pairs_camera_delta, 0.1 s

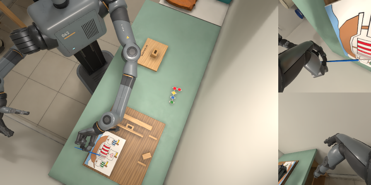R -584 149 722, 74 57 37, -53 82 -22, 96, tips 17 -13 122, 29 106 124, 6 107 125, -18 107 121. L -283 289 745, -35 92 -18, 83 21 -52, 0, tips 17 -38 107, 24 -50 109, 6 -44 69, -13 -41 61. Camera 1654, 1 -26 -97

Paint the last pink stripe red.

R: position x=+0 y=+0 z=+0 | L: position x=-9 y=-1 z=+2 grip=+1 thumb thumb_x=+1 thumb_y=-3 thumb_z=-1 index index_x=+0 index_y=+4 index_z=-3 middle middle_x=+0 middle_y=+0 middle_z=+0 ring ring_x=+0 ring_y=+0 ring_z=+0
